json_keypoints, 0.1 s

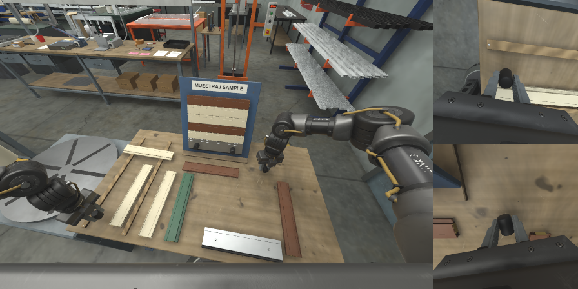R 531 -248 41, 1 0 -100, 7 -100 0, 29. L 304 488 52, 0 0 -100, 96 -26 0, 28. Base. Head 0 49. Camera 129 0 680, 66 0 -75, 0 -100 0
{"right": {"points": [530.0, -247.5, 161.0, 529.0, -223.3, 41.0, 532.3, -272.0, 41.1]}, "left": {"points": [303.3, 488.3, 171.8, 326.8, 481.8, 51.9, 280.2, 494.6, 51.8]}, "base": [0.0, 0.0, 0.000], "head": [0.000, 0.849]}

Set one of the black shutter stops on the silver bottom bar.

{"right": {"points": [478.8, -226.6, 164.1, 480.4, -216.9, 44.1, 477.2, -236.7, 44.1]}, "left": {"points": [303.2, 488.3, 172.1, 313.3, 485.5, 52.1, 293.7, 490.9, 52.1]}}
